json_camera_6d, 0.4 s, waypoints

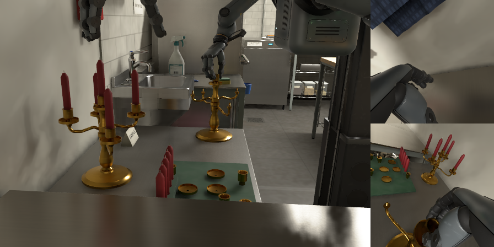R 124 -194 1365, 12 98 14, -79 18 -58, 20, tips 17 28 123, 25 65 124, 6 65 124, -14 43 56. L -93 -148 536, -1 95 30, 86 -15 49, 96, tips 17 13 122, 29 -106 123, 6 -107 125, -18 -107 121. Base. Camera 1280, 1 -95 -30
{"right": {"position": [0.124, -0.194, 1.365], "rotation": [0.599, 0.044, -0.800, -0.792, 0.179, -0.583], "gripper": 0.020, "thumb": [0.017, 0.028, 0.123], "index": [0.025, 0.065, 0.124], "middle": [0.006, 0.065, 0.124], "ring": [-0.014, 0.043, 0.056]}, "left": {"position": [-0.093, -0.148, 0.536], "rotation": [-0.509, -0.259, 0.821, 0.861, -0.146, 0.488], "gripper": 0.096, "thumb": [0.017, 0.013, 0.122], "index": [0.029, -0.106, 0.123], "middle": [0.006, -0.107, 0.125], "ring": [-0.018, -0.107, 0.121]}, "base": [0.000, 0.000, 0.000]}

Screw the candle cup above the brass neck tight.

{"right": {"position": [0.124, -0.194, 1.365], "rotation": [0.564, 0.052, -0.824, -0.818, 0.168, -0.550], "gripper": 0.006, "thumb": [0.017, 0.035, 0.121], "index": [0.025, 0.062, 0.123], "middle": [0.006, 0.061, 0.123], "ring": [-0.013, 0.043, 0.056]}, "left": {"position": [-0.094, -0.148, 0.536], "rotation": [-0.509, -0.259, 0.821, 0.861, -0.145, 0.487], "gripper": 0.096, "thumb": [0.017, 0.013, 0.122], "index": [0.029, -0.106, 0.123], "middle": [0.006, -0.107, 0.125], "ring": [-0.018, -0.107, 0.121]}, "base": [0.000, 0.000, 0.000]}
